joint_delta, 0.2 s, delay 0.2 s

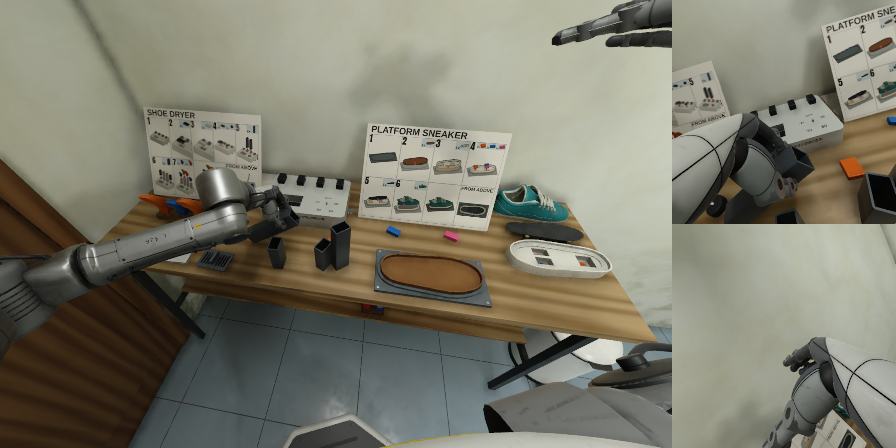R joints 10 83 50 132 -125 96 -58, 475 -456 564, 93 22 -30, 24 -97 4, 104, tips 9 -10 133, 25 112 135, 7 113 135, -11 113 131. L joints 58 41 -67 109 39 -59 77, 651 6 122, -8 -31 -95, -97 23 0, 25, tips 15 -30 134, 26 -72 135, 7 -72 135, -11 -47 60. Torso joints 713. Base. Camera 133 -20 632, 67 -16 -73, -23 -97 0

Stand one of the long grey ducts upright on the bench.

R499499500501499500500500 L423536577528487572587485t501480494i499509498m500510497r500500500 B500500500
